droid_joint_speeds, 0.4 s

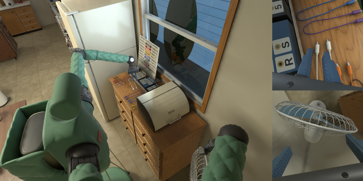R joints -18 125 26 117 122 -78 38, 621 -394 429, 0 0 -100, 0 100 0, 110. L joints 23 95 -45 97 128 -71 65, 551 675 89, -3 -55 -83, -96 24 -12, 20. Torso joints 732. Base. Camera 280 -584 1142, 15 72 -68, 95 -29 -9

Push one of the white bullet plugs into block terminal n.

[0.00, 0.00, 0.00, 0.00, 0.00, 0.00, 0.00, 0.00, -0.05, -0.14, -0.03, -0.17, 0.18, -0.11, 0.23, 0.81, 0.000, 0.000, 0.000, 0.000]
